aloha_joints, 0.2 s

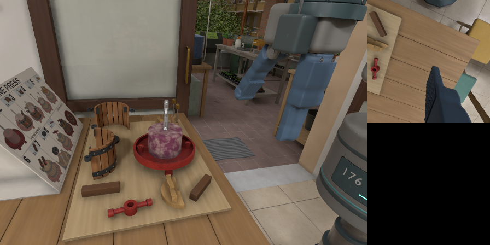R joints -5 25 95 0 60 5, 583 53 344, 0 0 -100, 0 100 0, 90. Torso joints 289. Base. Camera 810 232 466, -35 -83 -44, -93 36 7
[-0.089, 0.438, 1.652, -0.002, 1.051, 0.090, 1.00, 0.289, 0.000, 0.000, 0.000]

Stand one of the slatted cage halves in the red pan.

[-0.085, 0.439, 1.651, 0.001, 1.052, 0.085, 1.00, 0.289, 0.008, -0.031, 0.000]
